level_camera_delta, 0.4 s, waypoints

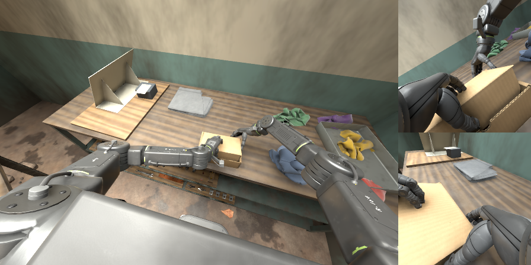R 207 622 406, -41 81 -43, -38 27 88, 81, tips 15 -13 102, 18 89 104, 3 89 105, -10 90 102, -24 88 86. L 100 585 342, 32 93 19, -32 29 -90, 62, tips 12 -3 104, 18 -74 105, 4 -80 105, -10 -78 102, -23 -71 92. Base. Head 15 53. Camera 1488, 0 80 61, 100 0 0

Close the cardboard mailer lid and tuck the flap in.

R500507499502500501493t486508500i500500500m500500500r500500500l500500500 L499504496499500500484t501490500i500507500m499507500r500502500l500500500 B500500500
